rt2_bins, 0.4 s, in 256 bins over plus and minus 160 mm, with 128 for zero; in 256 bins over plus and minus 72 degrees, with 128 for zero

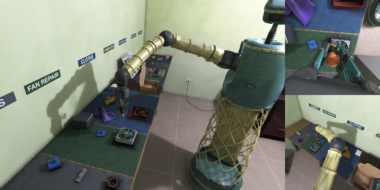R 822 -650 237, 0 1 -100, -20 98 0, 30. Base. Camera 1503 0 858, -71 -51 -48, -61 79 6

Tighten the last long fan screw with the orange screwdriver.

0 125 128 128 127 128 209 255 128 128 128
